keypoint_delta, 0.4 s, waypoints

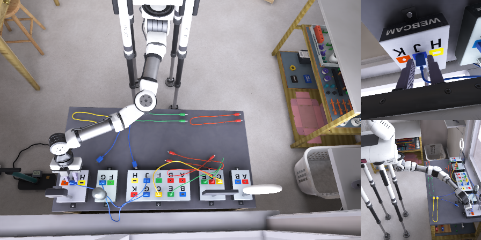R -360 1124 178, 2 90 -43, 100 -1 2, 26. Base. Camera 1980, 9 92 39, 99 -10 0

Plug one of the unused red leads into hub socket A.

R550440509492506518491514531 B500500500
